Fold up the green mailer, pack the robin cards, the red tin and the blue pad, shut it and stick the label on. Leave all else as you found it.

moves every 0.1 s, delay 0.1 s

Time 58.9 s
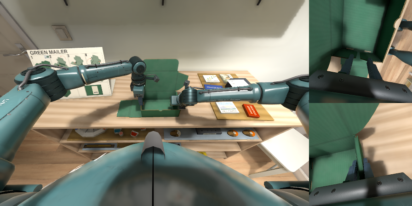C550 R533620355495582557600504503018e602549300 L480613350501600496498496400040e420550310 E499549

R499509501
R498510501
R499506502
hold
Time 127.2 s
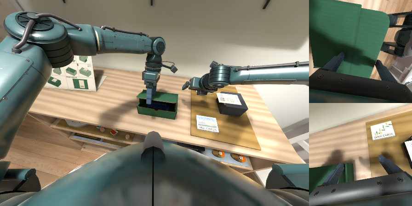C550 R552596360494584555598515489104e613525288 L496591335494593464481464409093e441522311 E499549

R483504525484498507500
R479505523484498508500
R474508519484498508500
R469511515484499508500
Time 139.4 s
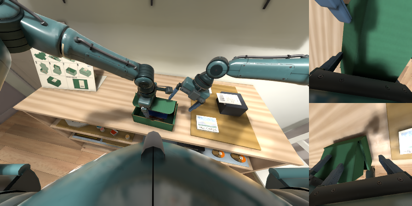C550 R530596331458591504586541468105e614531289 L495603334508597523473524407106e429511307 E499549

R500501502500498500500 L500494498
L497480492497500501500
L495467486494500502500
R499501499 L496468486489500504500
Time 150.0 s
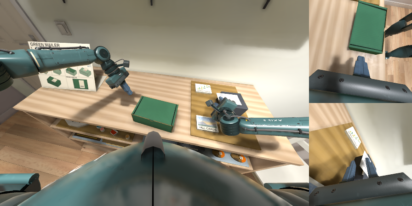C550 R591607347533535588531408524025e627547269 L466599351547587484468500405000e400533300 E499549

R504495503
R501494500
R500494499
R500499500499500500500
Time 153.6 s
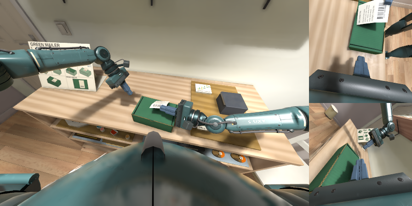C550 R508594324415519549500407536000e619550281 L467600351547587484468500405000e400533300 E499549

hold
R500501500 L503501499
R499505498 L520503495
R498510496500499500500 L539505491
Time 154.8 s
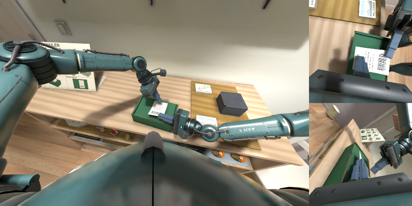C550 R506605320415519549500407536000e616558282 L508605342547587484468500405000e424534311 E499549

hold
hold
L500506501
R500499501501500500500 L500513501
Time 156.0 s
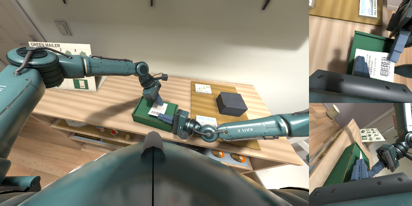C550 R506606321415519549500406535000e616558283 L509610342548586484468500405000e425537312 E499549

R500498499
R501498497
R506498490
R510497486500500501517
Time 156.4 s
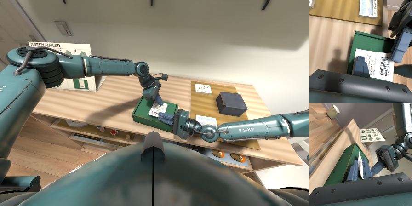C550 R506604320415519549500407536013e617557282 L509610343548586484468500405000e425537312 E499549

R510493485e510493489
R508486488500500500500e510489490
R504474495e510484491
R502467499
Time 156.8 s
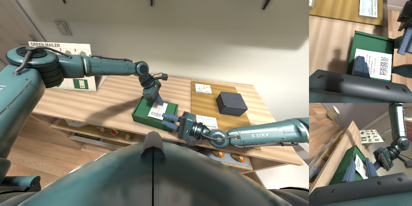C550 R510599314415519549500407536030e621554277 L509609343548586484468500405000e425537312 E499550

R500477501
R500492501
hold
hold
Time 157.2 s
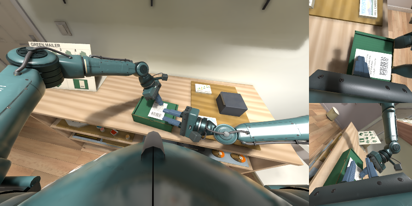C550 R510591313415519549500407536030e624549275 L509610343548586484468500405000e425537312 E499549

hold
hold
R500501502
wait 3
L499499500
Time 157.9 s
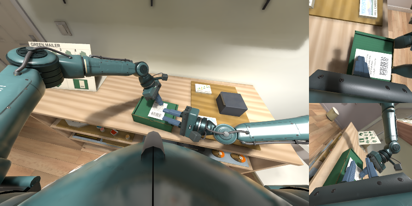C550 R510592314415519549500407536030e624550275 L509610343548586484468500405000e425537312 E499549

L498491498
L496486488
L492488477e485482495
L492498478e486488495
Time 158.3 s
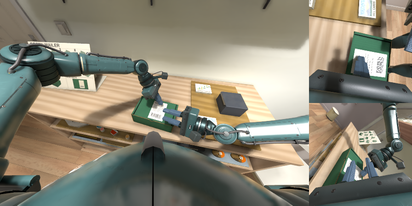C550 R510592313415519549500407536030e623549275 L508606340548586484468500405000e423535310 E499550

L495508486
L498516494
L499519498
L500513499
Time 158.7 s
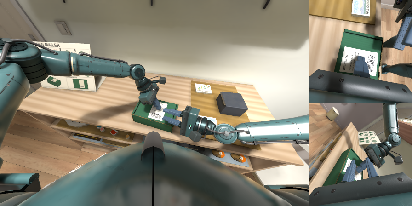C550 R510591313415519549500407536030e624549275 L506609333548586484468500405000e419534309 E499550

hold
hold
L500499500
L499490498
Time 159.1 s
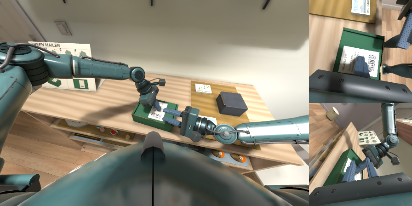C550 R510591313415519549500407536030e624549275 L506610334548586484468501405000e419534310 E499549

L496485487
L492487477e487483494
L492498479
L495509486
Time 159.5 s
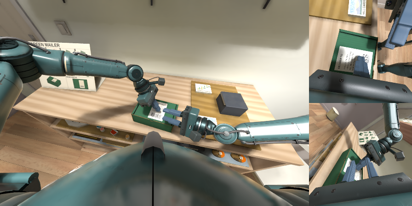C550 R510591313415519549500407536030e624549275 L504605328548586484468500405000e415530308 E499550

L498518493
L499519498
L500513500
hold
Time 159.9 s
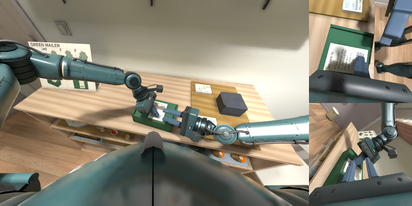C550 R510592313415519549500407536030e624550275 L503610324548586484468500405000e414532308 E499550

hold
hold
L499500500
L497490501
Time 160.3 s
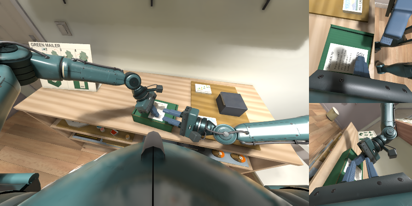C550 R510592313415519549500407536030e623550275 L503610324548586484468500405000e414532308 E499549

L487478504e488484493
L475470507500500500540e479482488
L466473508
L462480510
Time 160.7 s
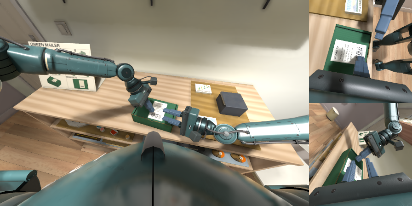C550 R510591313415519549500407536030e623549275 L495600326548586484468500405002e409527305 E499549

L460486510
L459487510e474497481
L458488510
L461489510
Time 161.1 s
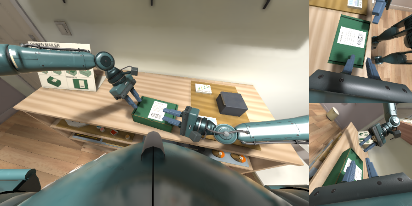C550 R510591313415519549500407536030e624549275 L475593331548586484468500405040e393526294 E499549

L476494506
L492498502
L500500500
hold
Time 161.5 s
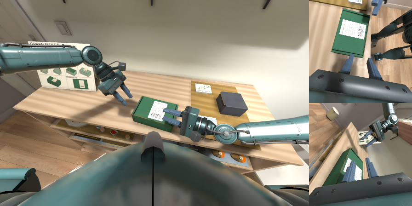C550 R510591313415519549500407536030e624549275 L468591332548586484468500405040e390526291 E499549

hold
hold
hold
hold
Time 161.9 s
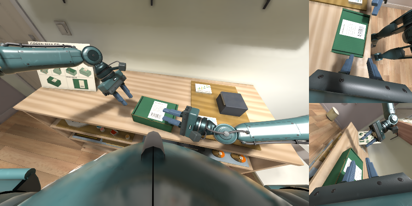C550 R510591313415519549500407536030e624549275 L468592332548586484468500405040e390526291 E499549

hold
hold
hold
hold
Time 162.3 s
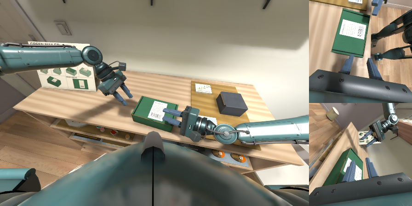C550 R510591313415519549500407536030e624549275 L468592332548586484468500405040e390526292 E499549

done
